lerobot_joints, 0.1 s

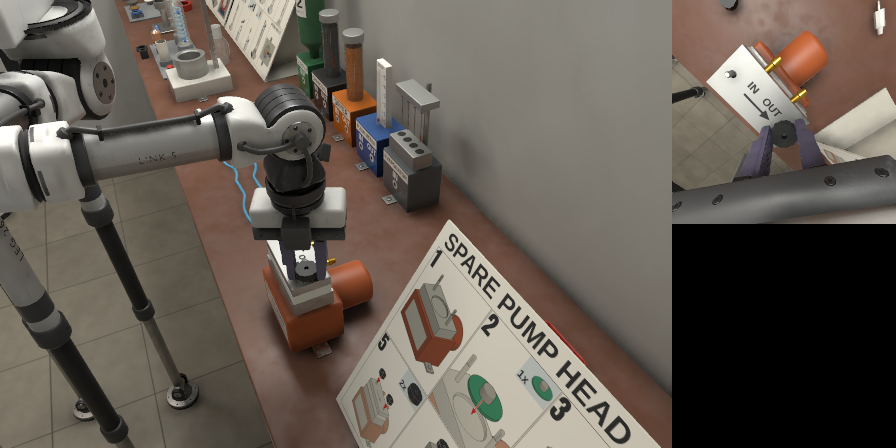R joints 99 103 -89 118 103 -85 116, 570 -266 145, 0 1 -100, 99 -13 0, 28. Torso joints 629. Base. Camera 601 -773 662, 2 75 -66, 100 -7 -5
{"j1.pos": 99.1, "j2.pos": 103.5, "j3.pos": -88.8, "j4.pos": 118.4, "j5.pos": 102.9, "j6.pos": -84.5, "j7.pos": 116.3, "grip.pos": 26, "t1.pos": 629.1, "forward.pos": 0.0, "left.pos": 0.0, "turn_left.pos": 0.0}

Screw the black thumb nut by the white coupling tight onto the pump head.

{"j1.pos": 99.3, "j2.pos": 103.5, "j3.pos": -88.8, "j4.pos": 118.5, "j5.pos": 102.9, "j6.pos": -84.5, "j7.pos": 117.2, "grip.pos": 38, "t1.pos": 629.1, "forward.pos": -0.2, "left.pos": -0.1, "turn_left.pos": 0.0}
